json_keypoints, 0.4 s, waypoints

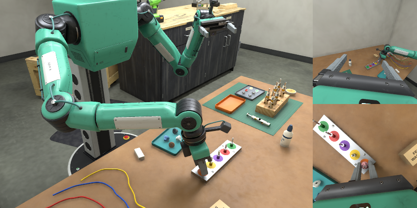R 759 -188 32, 20 18 -96, 74 -67 3, 22. L 551 241 340, 77 -63 -12, -64 -76 -10, 110. Camera 1000 -678 575, -57 65 -51, 75 66 -1
{"right": {"points": [734.8, -209.4, 147.0, 743.4, -173.6, 30.9, 774.2, -201.4, 32.1]}, "left": {"points": [458.3, 316.2, 354.2, 509.3, 191.3, 333.8, 592.1, 290.7, 346.4]}}

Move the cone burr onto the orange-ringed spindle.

{"right": {"points": [735.3, -209.8, 146.0, 737.4, -168.4, 29.7, 780.8, -207.4, 31.2]}, "left": {"points": [458.3, 316.4, 354.0, 509.4, 191.5, 333.6, 592.2, 291.0, 346.3]}}
